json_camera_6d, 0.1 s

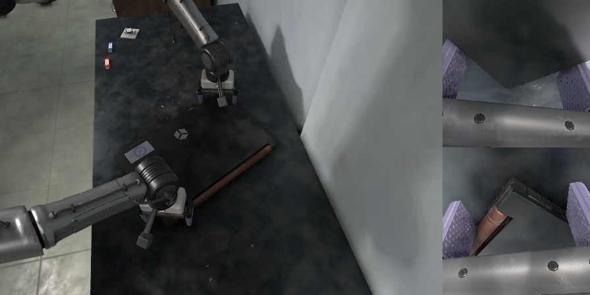R -130 167 768, 0 59 81, -100 -7 5, 94. L -10 -156 1003, 1 57 82, -100 -3 3, 94. Base. Camera 755, 0 -58 -82
{"right": {"position": [-0.130, 0.167, 0.768], "rotation": [-0.083, 0.808, -0.584, -0.997, -0.066, 0.051], "gripper": 0.094}, "left": {"position": [-0.010, -0.156, 1.003], "rotation": [-0.044, 0.823, -0.566, -0.999, -0.033, 0.029], "gripper": 0.094}, "base": [0.000, 0.000, 0.000]}

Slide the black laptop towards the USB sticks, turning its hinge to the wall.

{"right": {"position": [-0.138, 0.171, 0.764], "rotation": [-0.101, 0.811, -0.577, -0.995, -0.085, 0.054], "gripper": 0.094}, "left": {"position": [-0.012, -0.159, 1.004], "rotation": [-0.096, 0.815, -0.572, -0.995, -0.081, 0.052], "gripper": 0.094}, "base": [0.000, 0.000, 0.000]}
